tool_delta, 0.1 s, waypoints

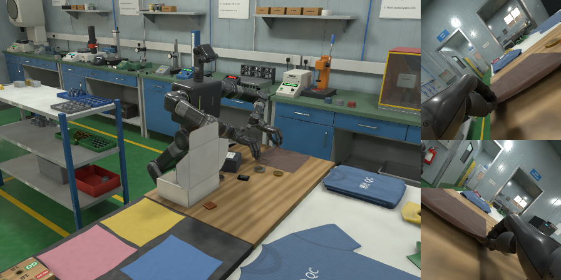R 272 801 1813, 42 85 -32, 67 -53 -52, 0, tips 13 43 125, 20 53 126, 2 51 126, -13 47 122, -27 49 110. L 417 799 1982, 40 85 -34, -65 53 55, 0, tips 15 -39 125, 22 -52 126, 5 -52 126, -13 -47 121, -28 -49 110. Base. Camera 1659, 0 36 93, 100 -1 0

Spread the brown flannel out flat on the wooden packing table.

R500486501500499500500t504527489i499486494m502491495r500500500l500500500 L501514501500500500501t503472487i498516493m500509496r500500500l500500500 B500500500
